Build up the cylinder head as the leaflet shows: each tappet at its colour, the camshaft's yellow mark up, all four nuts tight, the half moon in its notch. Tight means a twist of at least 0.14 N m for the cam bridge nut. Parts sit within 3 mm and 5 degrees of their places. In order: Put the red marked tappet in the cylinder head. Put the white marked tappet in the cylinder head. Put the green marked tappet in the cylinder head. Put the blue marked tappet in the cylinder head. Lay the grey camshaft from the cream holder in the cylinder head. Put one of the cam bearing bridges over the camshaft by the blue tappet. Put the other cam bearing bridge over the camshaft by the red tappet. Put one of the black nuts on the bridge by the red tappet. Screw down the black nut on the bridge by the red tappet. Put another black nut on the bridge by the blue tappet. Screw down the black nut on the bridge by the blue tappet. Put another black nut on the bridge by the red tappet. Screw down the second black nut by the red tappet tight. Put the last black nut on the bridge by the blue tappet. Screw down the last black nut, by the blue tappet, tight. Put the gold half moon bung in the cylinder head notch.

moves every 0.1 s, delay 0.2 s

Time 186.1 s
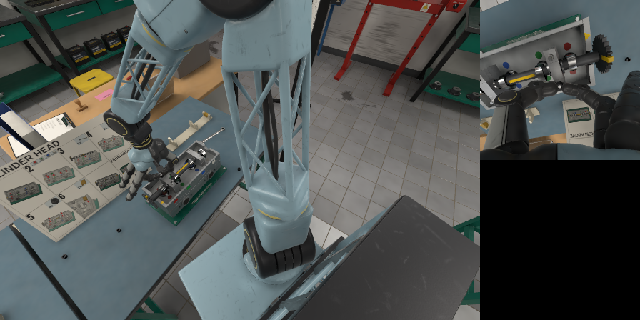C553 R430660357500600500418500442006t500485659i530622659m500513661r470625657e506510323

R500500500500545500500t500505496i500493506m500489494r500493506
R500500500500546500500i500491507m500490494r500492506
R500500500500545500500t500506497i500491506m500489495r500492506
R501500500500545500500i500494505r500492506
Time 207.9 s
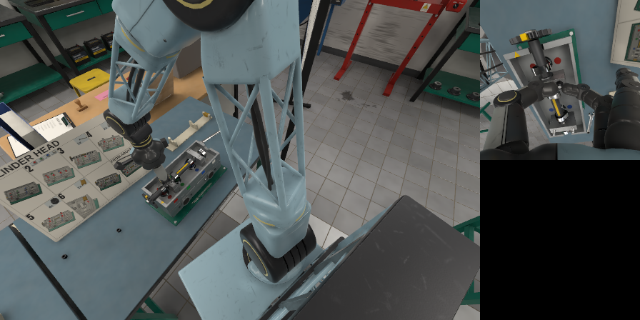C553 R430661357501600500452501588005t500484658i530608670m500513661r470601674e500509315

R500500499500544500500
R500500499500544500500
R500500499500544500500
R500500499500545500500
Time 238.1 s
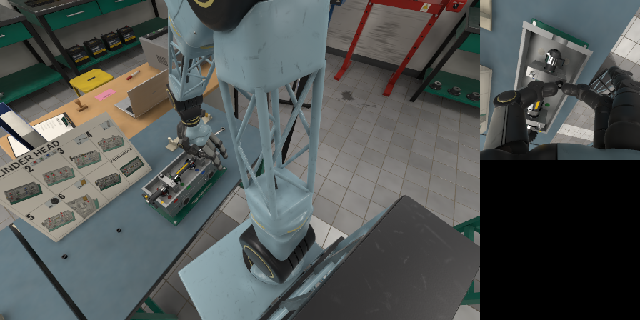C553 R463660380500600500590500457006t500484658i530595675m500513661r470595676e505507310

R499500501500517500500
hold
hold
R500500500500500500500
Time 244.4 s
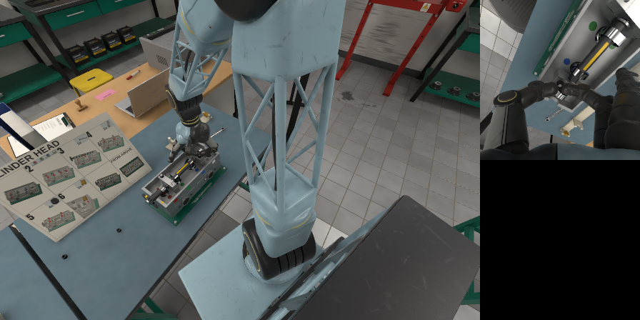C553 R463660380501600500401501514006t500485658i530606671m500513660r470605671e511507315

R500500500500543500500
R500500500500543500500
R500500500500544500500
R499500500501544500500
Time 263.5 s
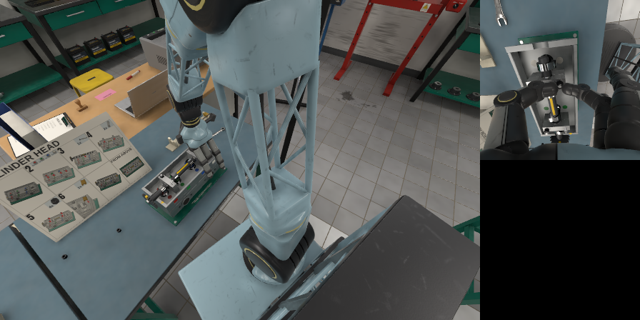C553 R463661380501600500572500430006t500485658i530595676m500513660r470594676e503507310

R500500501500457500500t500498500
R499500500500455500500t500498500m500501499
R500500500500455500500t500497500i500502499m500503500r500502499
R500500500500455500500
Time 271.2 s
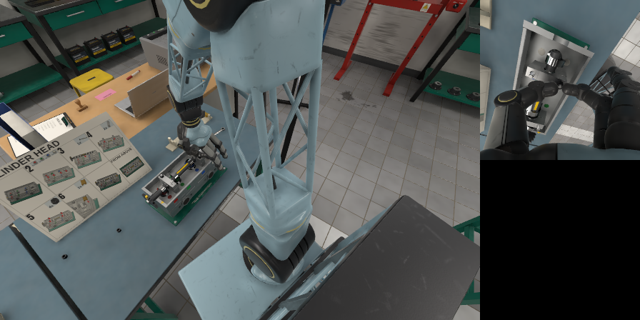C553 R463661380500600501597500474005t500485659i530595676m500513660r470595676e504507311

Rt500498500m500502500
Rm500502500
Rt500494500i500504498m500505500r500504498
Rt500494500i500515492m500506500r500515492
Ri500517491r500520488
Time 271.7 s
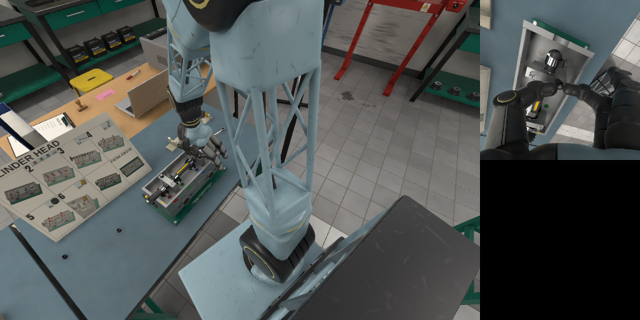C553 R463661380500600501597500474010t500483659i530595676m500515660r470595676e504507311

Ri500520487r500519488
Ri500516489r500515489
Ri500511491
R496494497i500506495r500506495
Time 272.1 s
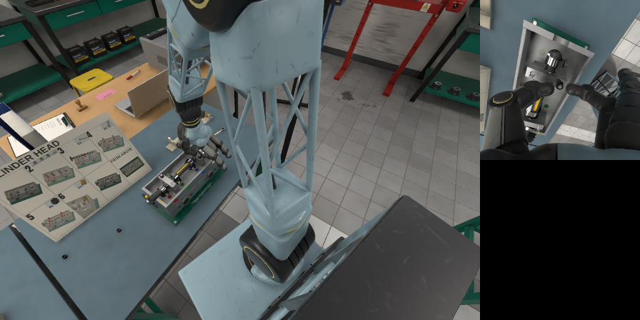C553 R463661380500600501597500474020t500478658i530615664m500521661r470616664e504507311

R491485492500499500500
R479481484500496500500
R467483475499492500500t500500499r500501499
R458486469499489500500i500505496
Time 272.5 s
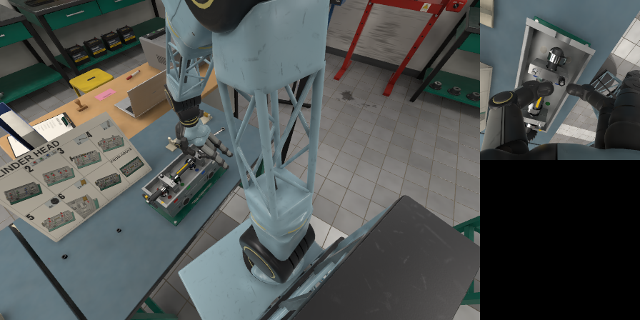C553 R460657378500600501597500475021t500477658i530621661m500521661r470624658e507506307

R456488466500488500500
R456490466500488500500i500503497
R456491466499488500500
R455491467499489500500
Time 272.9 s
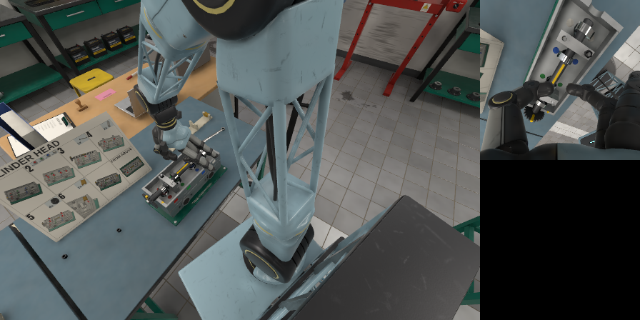C553 R443651365501600501600499490020t500477658i530624657m500521661r470624657e505506303

R456490466499489501500
R456491466499488501500
R456492466499488501500
R455497466499488501500
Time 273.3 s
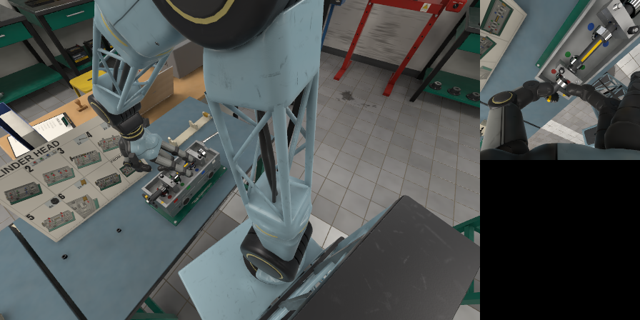C553 R424647351501600501600499507020t500477658i530624657m500521661r470624657e501507302

R455503467499489501500
R456510467500489501500
R458516468500488501500
R460522469499488501500
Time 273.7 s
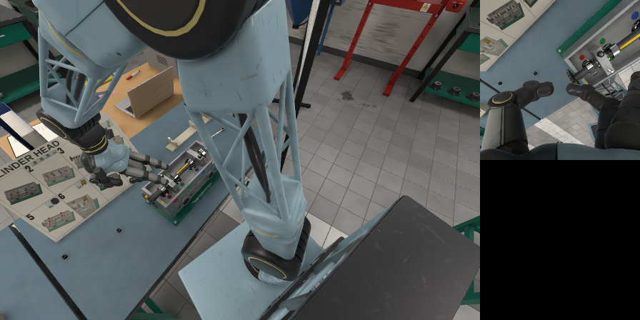C553 R405647337501600500597499523020t500477658i530625657m500521661r470624657e491509303

R460527470499489501500
R461529471500489501500
R462529470500488501500
R462529471500488501500
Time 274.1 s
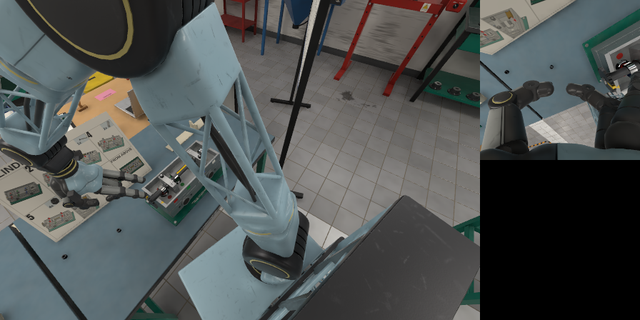C553 R390655326501600500593499537020t500477658i530625657m500521661r470624657e478513304

R461529472499489501500
R461529471499489501500
R461529471500489501500e461525500
R462529471500488501500
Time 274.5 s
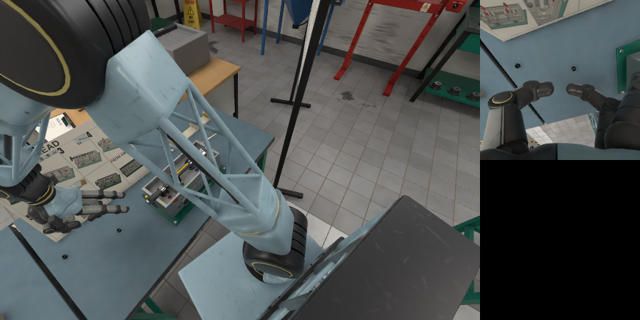C553 R374667313501600500585499553020t500477658i530625657m500521661r470624657e461522305

R462529472500488501500
R466526474500491501500
R472521479500494502500
R482513488500496502500
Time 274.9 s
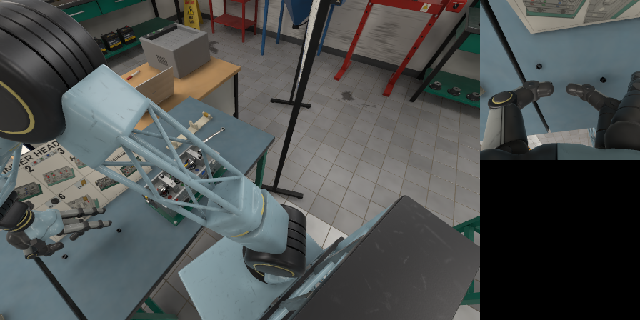C553 R358680301502600500575499566020t500477658i530625657m500521661r470624657e445534304

R493505496
hold
hold
hold
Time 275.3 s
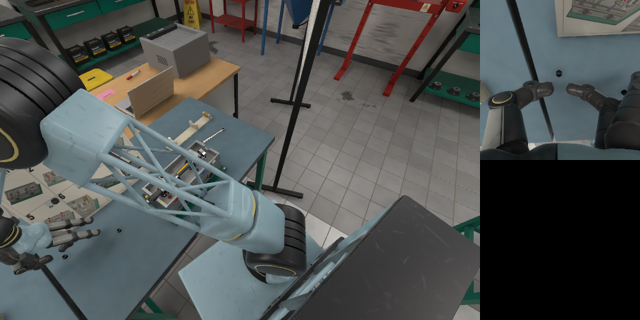C553 R350686295501600500570500571020t500477658i530625657m500521661r470624657e437540301

R500501501
R499506502
R497513503
R497519503500499500500
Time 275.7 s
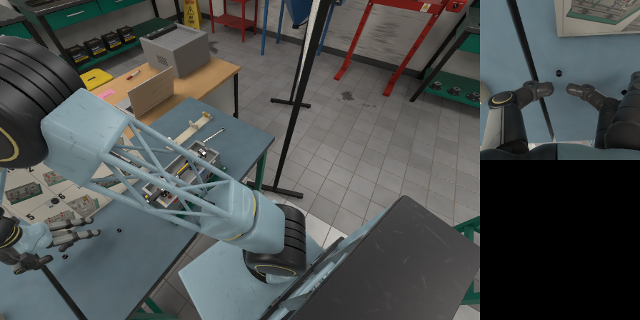C553 R349686295500600500570500571020t500477658i530625657m500521661r470624657e437540302

R498521502
R499517501
R500512500
R501506500
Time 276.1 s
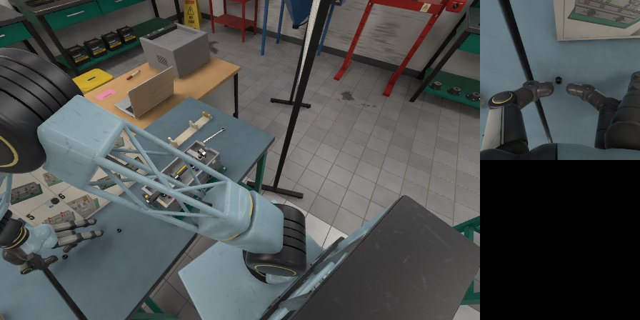C553 R349693296500600500570500572020t500477658i530625657m500521661r470624657e433544302

hold
hold
hold
hold
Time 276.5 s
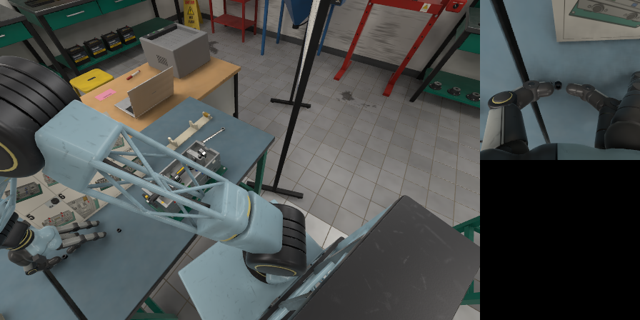C553 R349697296500600500570500572020t500477658i530625657m500521661r470624657e432546302

Rt500503500m500496499
R499499500t500505500m500494499
hold
Rt500504500m500495500
Rt500503500m500496500
Rt500503500m500495500
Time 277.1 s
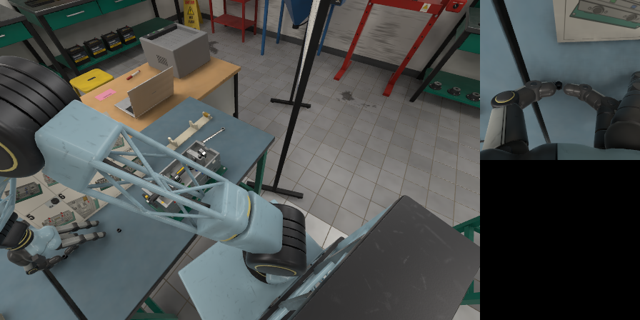C553 R348696296500600500570500572010t500482658i530625657m500515660r470624657e432546302

Rt500504500m500495500
Rt500499500m500499500
Rt500501499i500498502m500497498r500498502
Rt500503497i500493506m500494496r500494505
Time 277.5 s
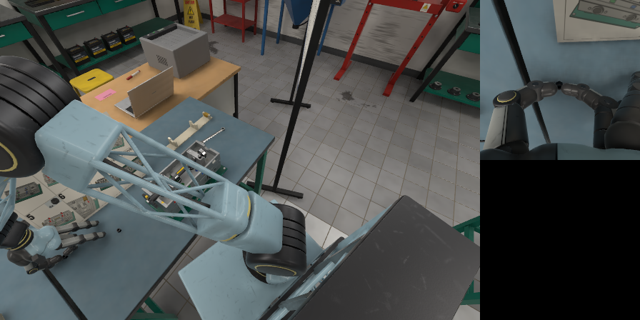C553 R348696296500600500570500572006t500483659i530625657m500512661r470624657e432546302

R501494500t500503498i500493506m500496497r500493506
R502481501500499500500t500504498i500492506m500494497r500492506e510490505
R509468505500495500500t500505498i500492506m500493497r500492506
R520462513500487500500i500492506r500492506
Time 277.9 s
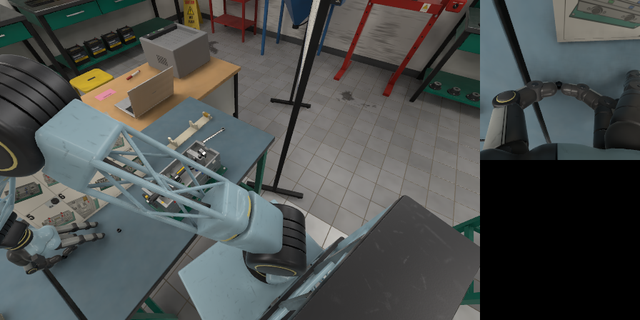C553 R349693296500600500569500572006t500483658i530617663m500512660r470618663e434544303

R530464518500482500500i500492505r500492505
R536468521500481500500t500505497i500492505r500492505
R539472522500480499500i500492505r500492505
R540473524500480499500i500492505r500492505
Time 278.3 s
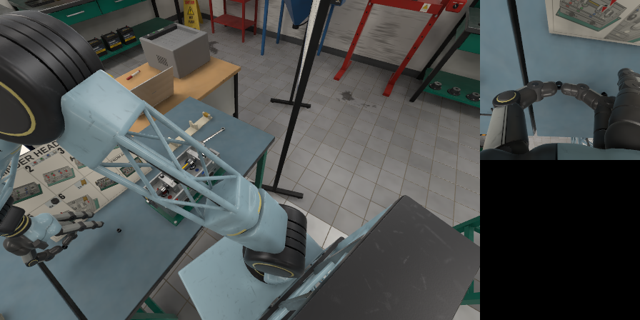C553 R359678302499600500552500585005t500483658i530607670m500512660r470607670e447532308

R541474524500480499500i500493504r500492504
R541475524500481499500
R541476524500481499500r500495502
R541476524500481499500e543481509
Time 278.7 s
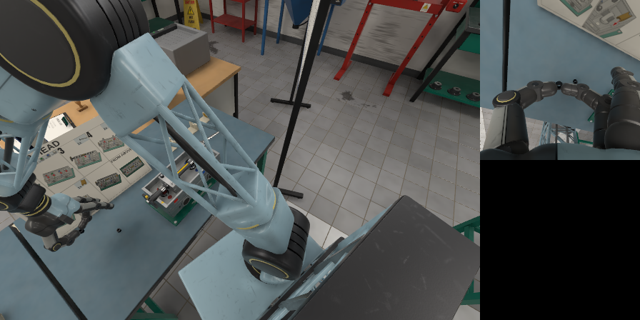C553 R376667312499600500525500597005t500483658i530599675m500512660r470598675e464521312

R542478525500480499500e542483506
R543481526500480499500
R543485525500481499500
R544488526500481499500
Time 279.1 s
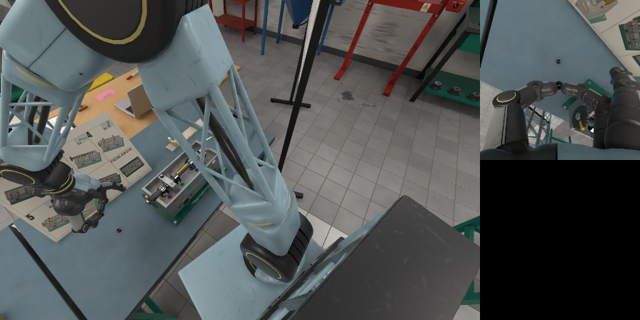C553 R394658322499600500497500600005t500483658i530598675m500512660r470596676e483513313

R545491527500481499500
R545494527500481499500
R545496527500481499500
R546496527500481499500
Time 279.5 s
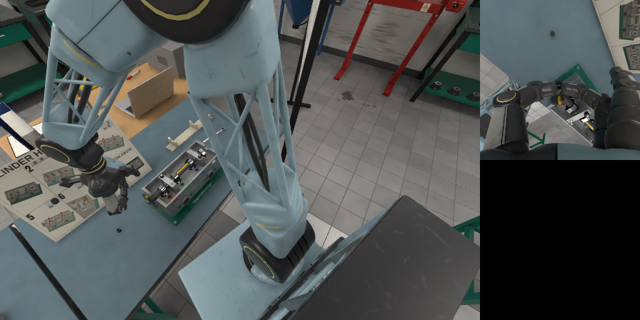C553 R412654333499600500469500595005t500483658i530598675m500512660r470596676e498508310

R546496527500480499500
R545496527500480499500
R540500524500484499500
R532506519500490499500
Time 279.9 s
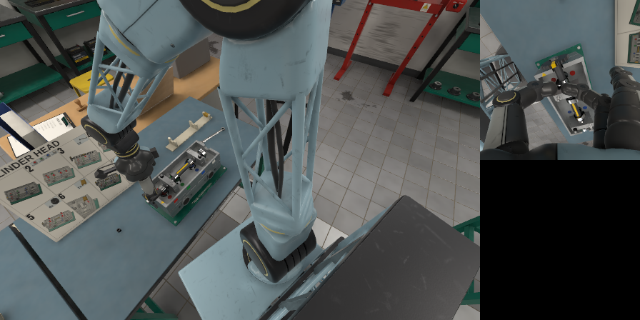C553 R431652344499600499444500583005t500483658i530598675m500512660r470596676e508506304

R520507511
R508504505501499499500
hold
hold
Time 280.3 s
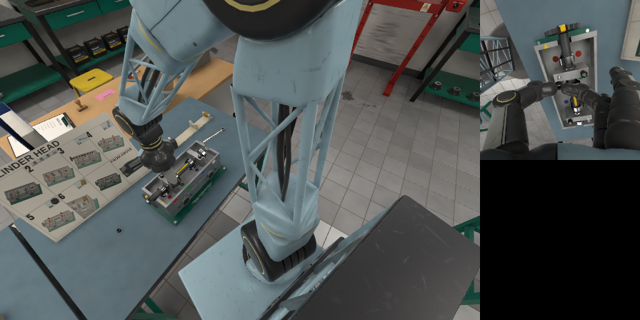C553 R441654350500600499436500577005t500483658i530598675m500512660r470596676e511505302

R500500500500500500500
hold
hold
hold
R500501500
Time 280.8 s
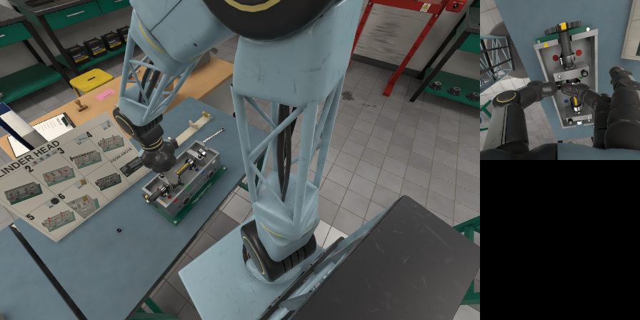C553 R441654350500600500436500577005t500483658i530598675m500512660r470596676e511505302

R500503500
R499505500
R499505500
R499505500
R500505500
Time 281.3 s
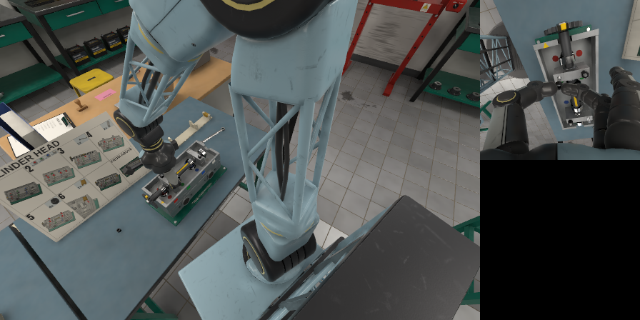C553 R441656350500600500436500577005t500483658i530598675m500512660r470596676e510505303

R500505500
R500505500
R500505500
R500505500
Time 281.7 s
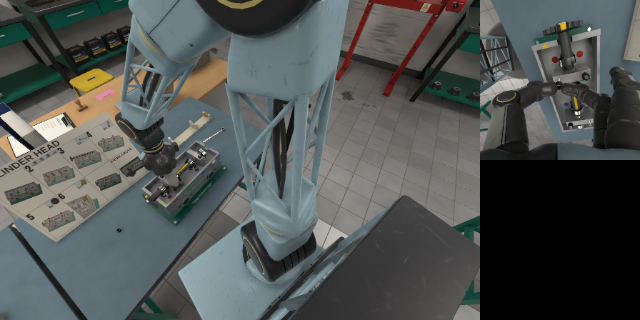C553 R440658350500600500436500577005t500483658i530598675m500512660r470596676e509506305

R500504500
hold
R500500500
hold
hold
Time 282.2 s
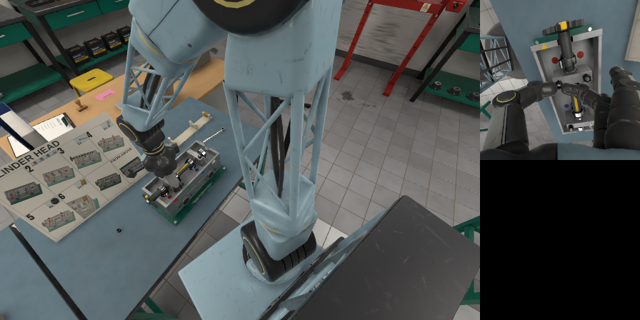C553 R440659350500600500436500577006t500483658i530598675m500512660r470596676e508506307

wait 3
R500500500500518500500t500506497i500499500m500490495
R500500500500535500500t500507496
R499500500500543500500i500499500m500490494
R499500500500544500500i500498501
R499500500500544500500
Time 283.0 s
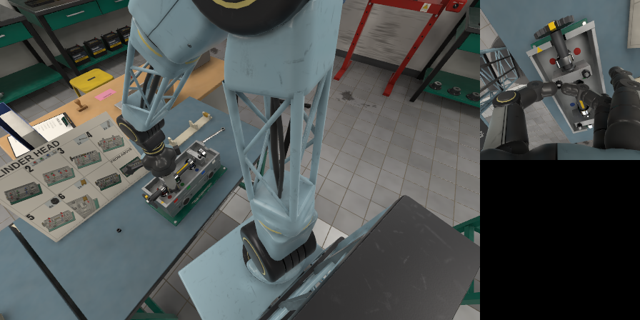C553 R441659350500600500457500590005t500483658i530597675m500512660r470596676e508506306

R499500499500543500500
R498500499500543500500
R498500500500544500500
R498500500500544500500
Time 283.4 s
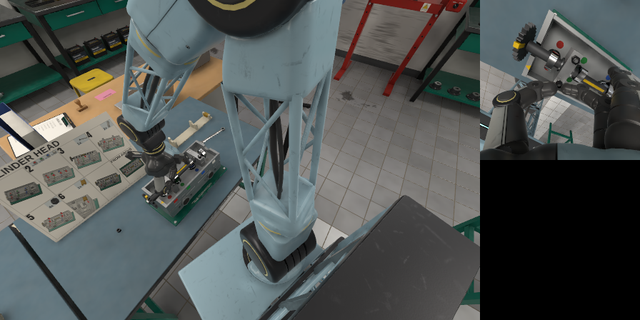C553 R441659350500600500526500596005t500484658i530595676m500512660r470596676e508506305

R498500500500543500500
R498500500500543500500
R498500500500543500500
R498500500500544500500
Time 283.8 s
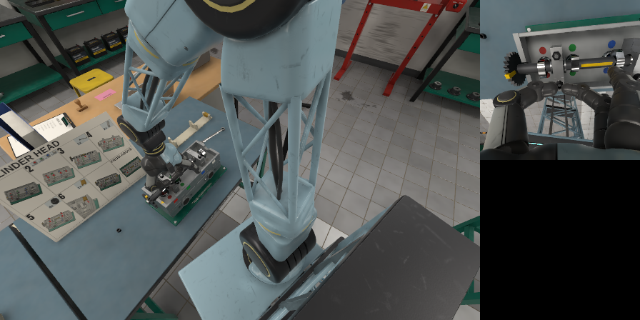C553 R441659350500600500573500568006t500484658i530595676m500513660r470596676e507506305

R498500501500544500500
R498500501500543500500
R498500501500543500500
R498500501500538500500
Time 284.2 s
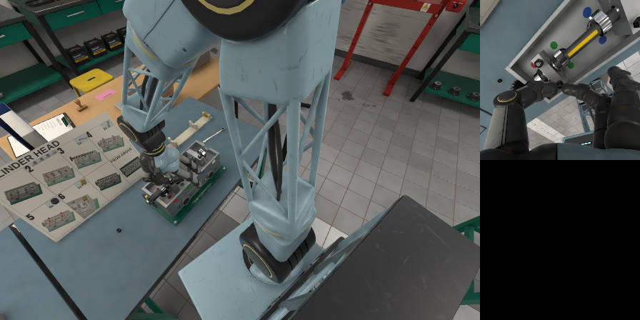C553 R441660349500600500600500503006t500484658i530595676m500513660r470596676e507506304

R498500501500523500500
hold
hold
R500500500500500500500
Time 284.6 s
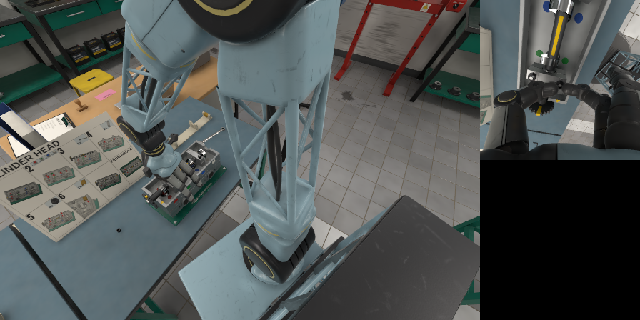C553 R441660349500600500592500461006t500485658i530595676m500513661r470596676e506506303

hold
hold
hold
Rt500505497i500499500m500487493r500499501
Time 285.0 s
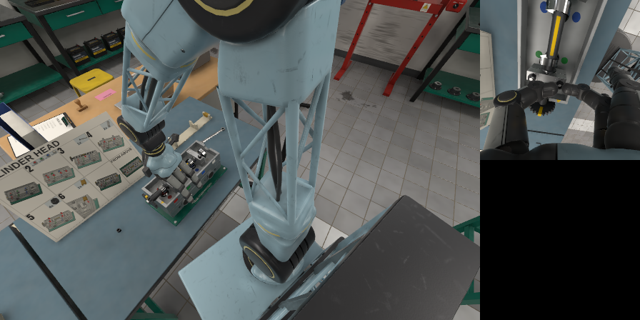C553 R441659349500600500592500460006t500484658i530595676m500513661r470596676e507506303

R499500501t500503499m500493497r500499500
R498500501t500501500i500501500m500499500r500500499
R498500501500491500500t500499500i500501500m500501500r500501500
R498500501500474500500r500501500
R499500501500461500500t500497500m500501500
R500500501500457501500
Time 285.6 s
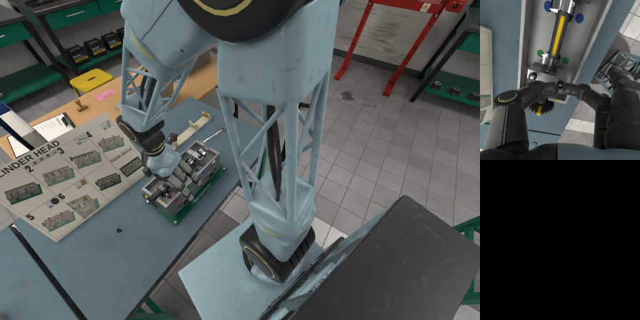C553 R440659349500600500597500475008t500484658i530596676m500515661r470596676e506506304

R500501500500457501500t500498500m500501499
R500500500500457500500
R500500500500456500500t500499500
R500500500500457500500i500514492r500514492
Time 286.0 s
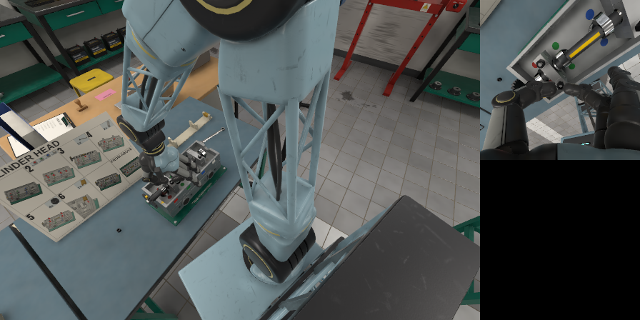C553 R440660350500600500596500529011t500482658i530596676m500516661r470596676e507506304

R501500500500457500500i500521487r500517491
R500500500500457500500i500520487r500516490
R500500500500457500500i500515489r500515489
R500500500500457500500i500510492r500512490
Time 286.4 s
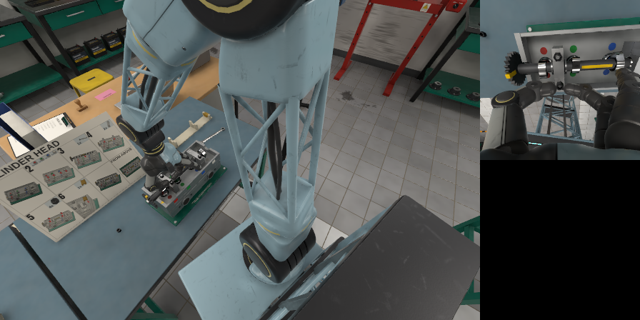C553 R440659350500600500553500585012t500482658i530614666m500517660r470611668e507506305

R500500500500457501500r500509493
R500500500500457501500i500504497r500505496
R501500500500457500500
R501500500500457500500
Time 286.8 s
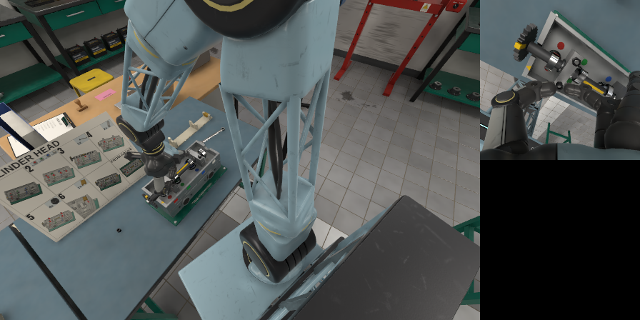C553 R440660350500600500493500600012t500482658i530624657m500517660r470624658e507506305

R500500500500457500500
R500500500500457500500
R500500500500456500500
R500500500500457500500
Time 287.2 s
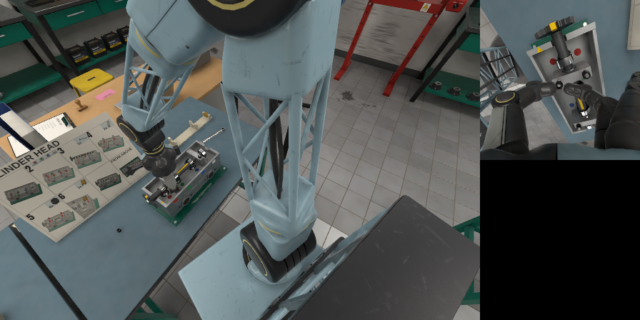C553 R440660350500600500436500576012t500482658i530625657m500517660r470624657e508506306

R500500500500466500500
R500500500500483500500
hold
hold
